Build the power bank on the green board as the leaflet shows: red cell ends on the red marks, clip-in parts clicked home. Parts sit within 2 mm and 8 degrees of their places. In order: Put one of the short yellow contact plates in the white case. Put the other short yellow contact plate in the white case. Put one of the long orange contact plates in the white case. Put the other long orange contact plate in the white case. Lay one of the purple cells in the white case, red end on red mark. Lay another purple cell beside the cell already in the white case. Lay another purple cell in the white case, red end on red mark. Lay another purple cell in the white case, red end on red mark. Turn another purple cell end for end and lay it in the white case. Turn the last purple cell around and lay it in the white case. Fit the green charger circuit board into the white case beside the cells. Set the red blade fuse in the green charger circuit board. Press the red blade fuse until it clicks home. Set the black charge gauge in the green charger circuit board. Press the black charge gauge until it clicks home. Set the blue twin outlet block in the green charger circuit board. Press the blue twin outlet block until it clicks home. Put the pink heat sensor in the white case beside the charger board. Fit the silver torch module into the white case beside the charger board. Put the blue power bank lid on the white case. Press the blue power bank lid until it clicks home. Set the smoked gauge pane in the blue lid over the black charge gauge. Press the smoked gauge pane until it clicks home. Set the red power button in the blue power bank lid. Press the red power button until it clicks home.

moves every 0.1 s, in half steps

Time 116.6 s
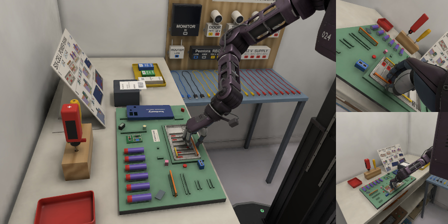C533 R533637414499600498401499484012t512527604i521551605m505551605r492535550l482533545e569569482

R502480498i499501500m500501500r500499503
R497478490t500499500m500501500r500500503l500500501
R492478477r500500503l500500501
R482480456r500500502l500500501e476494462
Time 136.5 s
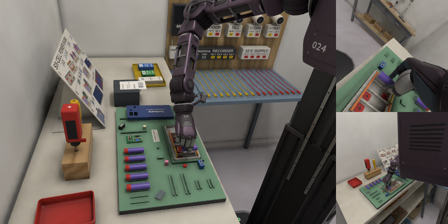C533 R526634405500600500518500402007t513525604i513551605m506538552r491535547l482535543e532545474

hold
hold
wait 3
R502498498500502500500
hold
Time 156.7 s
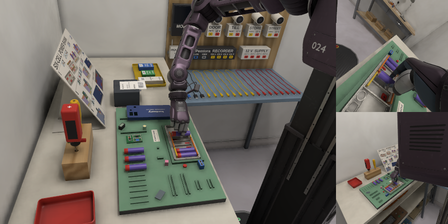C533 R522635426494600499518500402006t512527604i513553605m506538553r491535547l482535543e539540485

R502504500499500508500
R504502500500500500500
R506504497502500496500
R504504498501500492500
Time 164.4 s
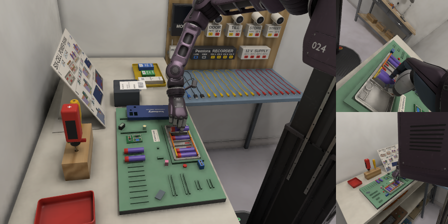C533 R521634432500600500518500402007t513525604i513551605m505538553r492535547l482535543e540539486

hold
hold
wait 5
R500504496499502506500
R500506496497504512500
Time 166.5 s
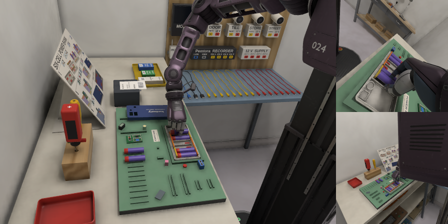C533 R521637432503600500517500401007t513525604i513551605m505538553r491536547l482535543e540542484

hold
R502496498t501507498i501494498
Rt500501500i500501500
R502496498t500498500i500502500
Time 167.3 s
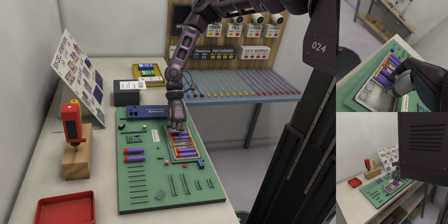C533 R521637432503600500517500401012t513521604i513553605m505538553r491536547l482535543e540541485

R500492498t500501500
R502490498
R502490498i500501500m500500502r500500501l500500501
R502492498m500499505r500498503l500499503
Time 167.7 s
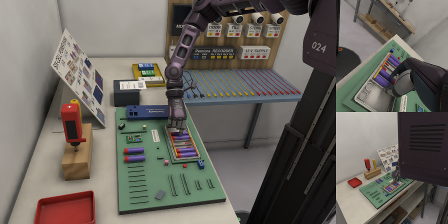C533 R521635432502600500517500401012t513522604i512556605m505538554r491536548l482535543e540540485

Rm500498506r501497504l500498505
Rm500499503r500500504l500499503
Rm500499504r500500503
Rm500499503r500500502l501500501
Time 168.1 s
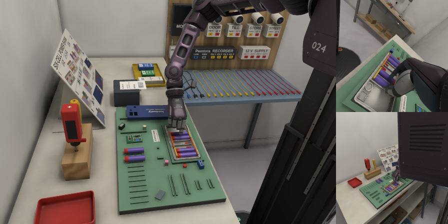C533 R521635432503600500517500401011t513522605i513556605m505536559r491535552l481533547e540540485

Rr500500502
Rm500500502r500500502e508508503
Rl500500501e515514507
Rm500501501l500500501e521520510
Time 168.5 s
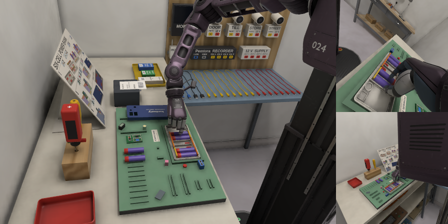C533 R521635432503600500517500401011t513522605i513556605m505535561r492534554l482533548e541541486

R502500498m500501501r500500501l500500501e523522510
Rl500500501e525522510
Rl500500501e525524508
Re527526507
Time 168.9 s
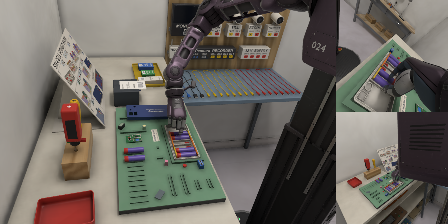C533 R521635432503600500517500401012t513522605i513556605m505536562r492534555l482533549e545545488

Re529530505
Re533532505
Re536536503
Re540542500
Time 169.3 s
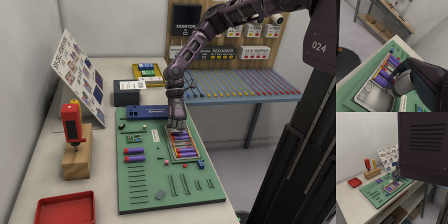C533 R521635432503600500517500401012t513522605i513556605m505536562r492534555l482533549e552551489

Re544548496
R500498496e545550492
Re543550488
R500500498
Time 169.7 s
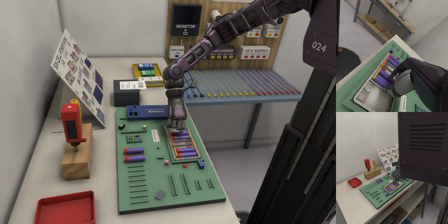C533 R521635431503600500517500401012t513522605i513556605m505536562r492534555l482533549e560560487

hold
hold
hold
R502492498
R502482498
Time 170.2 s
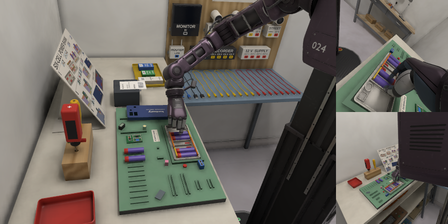C533 R521634432503600500517500401012t513522605i513556605m505536562r492534555l482533549e561561487

R502466498
R500456498
R502460498
R500472498
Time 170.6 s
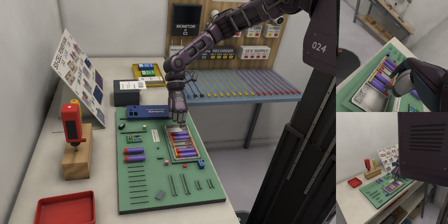C533 R521627432502600501517500401012t513522605i513556605m505536562r492534555l482533549e560556490

R502486498
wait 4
R500500498
hold
R500500498
R500500498
hold
hold
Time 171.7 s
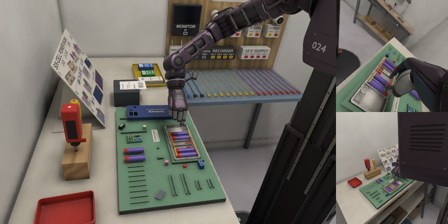C533 R521626432503600500517500401012t513522605i513556605m505536562r492534555l482533549e560555491

B499504504
B496516517
B492532533
B490542543
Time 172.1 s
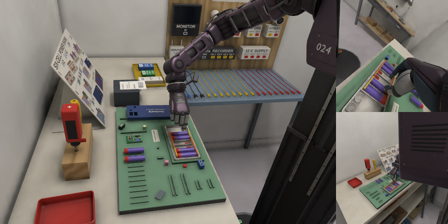C533 R523627424503600500521499402012t513522605i513556605m505536562r492534555l482533549e561555483

B490542543
B492532533
B496515516
hold
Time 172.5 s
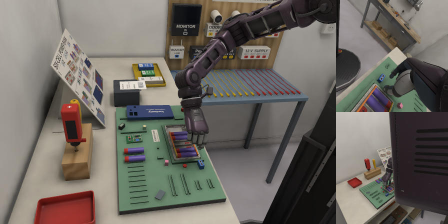C533 R533625402502600502530501405012t513522605i513556605m505536562r492534555l482533549e563555467

hold
hold
hold
hold
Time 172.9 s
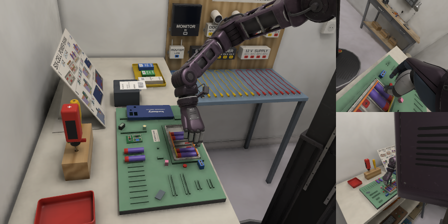C533 R531626404503600501530500405012t513522605i513556605m505536562r492534555l482533549e563555468

hold
hold
hold
hold
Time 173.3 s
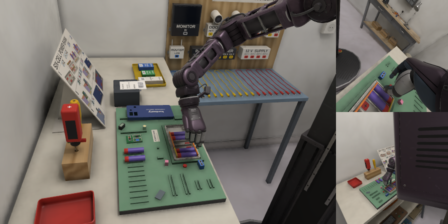C533 R532626404502600501530500405012t513522605i513556605m505536562r492534555l482533549e563555468

hold
R498494496500508500500t500498500i500502500
R492490497500520500500
R480492498500540500500
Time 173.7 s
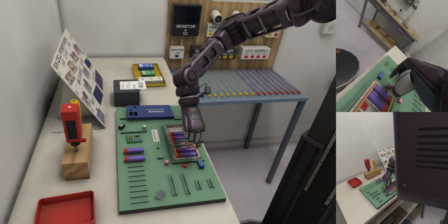C533 R531625404502600500525500403014t513521605i513558605m505536562r492534555l482533549e563555468

R472496497500558500500
R463498495500576502500
R455498494500590502500e527508509
R453500492500598502500e544538498
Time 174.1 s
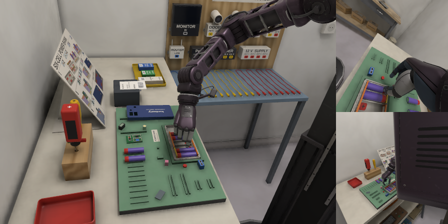C533 R525625404502600500487500401015t513520605i513558605m505536562r492534555l482533549e567554471

R451502491500602502500e562576478
R451504491500602502500e574602453
R449504493502602502500e571612425
R449506493502600502500e559610400
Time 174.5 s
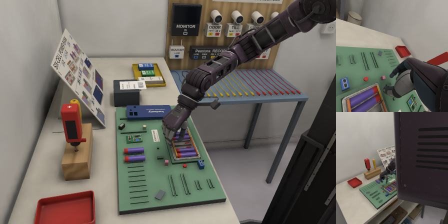C533 R516625402501600498429500430015t513520605i513558605m505536562r492534555l482533549e579571463

R447508493502602502500
R447510493502602500500
R449510493502602500500
R451512491502600500500
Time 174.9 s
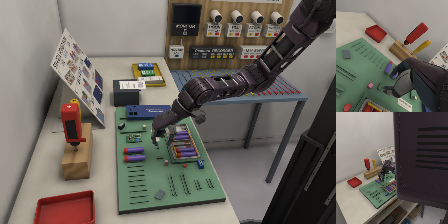C533 R504627402500600498400500497015t513520605i513558605m505536562r492534555l482533549e584587440

R451512491502602500500
R449512491504602500500
R447512493504602500500e448496332
R449514493504602500500e439472321
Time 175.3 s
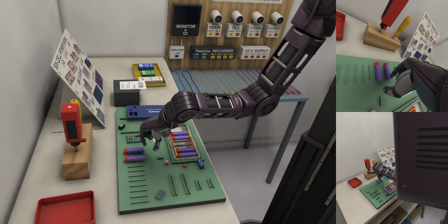C533 R494629401499600499420500560015t513520605i513558605m505536562r492534555l482533549e577591412

R455518488502598498500e422448335
R461516488502586498500e410432380
R467516489502572498500e406426423
R477514492502552500500e424436457
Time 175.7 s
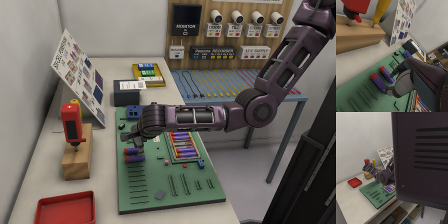C533 R486633400500600500467500594015t513520605i513558605m505536562r492534555l482533549e562580387

R485512495500534500500e444452479
R496506496500518500500
hold
hold
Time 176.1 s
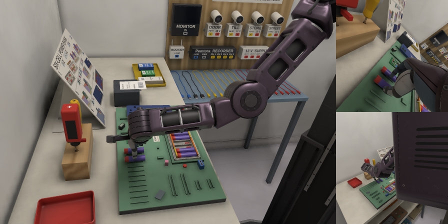C533 R484635399500600500482500598015t513520605i513558605m505536562r492534555l482533549e554574385

hold
R502498500
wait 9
R506502499
R510508499500502502500
R508518499e499498494
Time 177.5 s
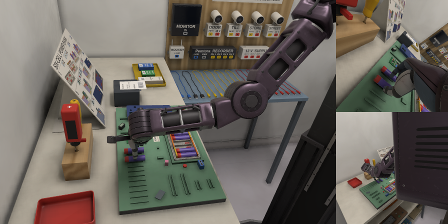C533 R484636399500600500482500598015t513520605i513558605m505536562r492534555l482533549e555574385

R506522499e492492497
R502522498e488490501
R502518500t500506500i500496500
R502512500
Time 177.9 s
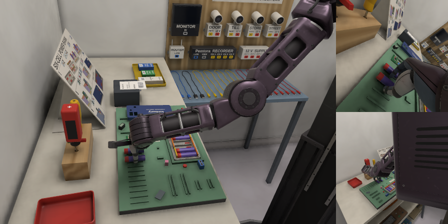C533 R484640399500600500483500599013t513521605i513558605m505536562r492534555l482533549e553573385

R504506500i500496500
Rt500505500i500496500
Rt500499500i500496500
Rt500501500i500499500
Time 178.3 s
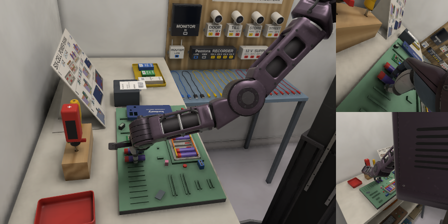C533 R485641399500600500483500599007t513525605i513554606m505536562r492534555l482533549e553573385

R502500500t500506498i501495498m500500499
Rt501513496i502491497m500500497r500500498l501500498
Rt501515495i502488496
Rm500500497r500500498
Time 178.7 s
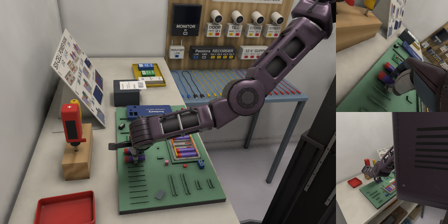C533 R485641399500600500483500599005t513527604i513553605m506537560r492534553l482533548e553573385

Rm500500497r500500498l501500498
Rr500500498
Rm500500497r500500498l500500498
hold
R502494500m500500497r500500498l500500498
R502486500
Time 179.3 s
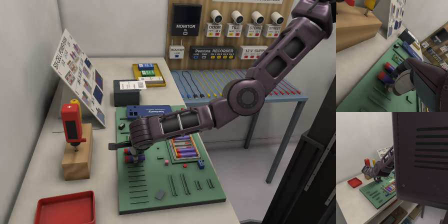C533 R484641399500600500483500599005t513527604i513553605m506537555r492534551l482533545e553573385

R504474500
R504464500m500501499r500501498l500501499
R506462499500496500500
R508470501500488500500
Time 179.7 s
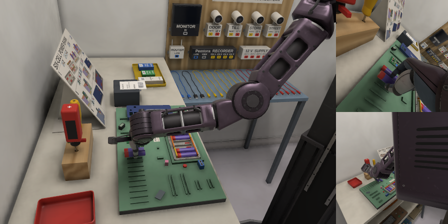C533 R485636399500600500483500599005t513527604i513553605m506537554r492535549l482534544e556574383

R513480505500472500500e545534508
R521486510502454500500m500500499r500501499l500501499e564556534
R531488513500436500500e582570560
R540490514500418500500e594570579
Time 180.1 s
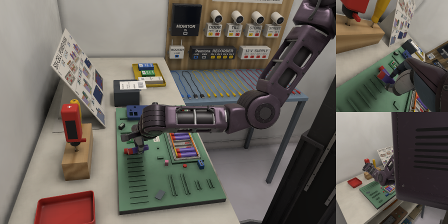C533 R488632401500600500457500590005t513527604i513553605m506538553r492536548l482535543e567583387

R544490516500408500500e593560594
R544492516500402502500e585546610
R542492518500402502500e572530624
R542492518500402500500e553512652
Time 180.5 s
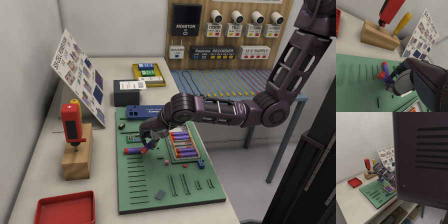C533 R495631403500600500416499555005t513527604i513553605m506538552r492536547l482535543e583592407

R542494518500404500500e536494665
R542496520500404498500
R542498520498404498500
R542498520498402500500
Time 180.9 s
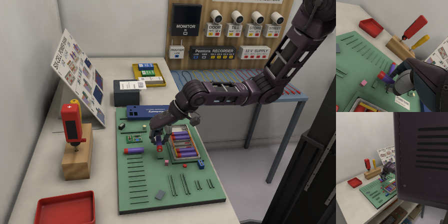C533 R504630407500600501401500485005t513527604i513553605m506538552r492536547l482535543e589589437

R540498518498404500500
R540500520500404500500
R538500520500404500500t502512496
R538502520500404500500e441410580
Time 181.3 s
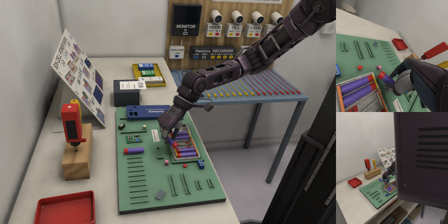C533 R513630410499600501430500429005t513527604i513553605m506538552r492536547l482535543e583574462

R536502521500404500500e442428550
R536502521500404500500e450450525
R532502519500412500500
R528504515500420500500
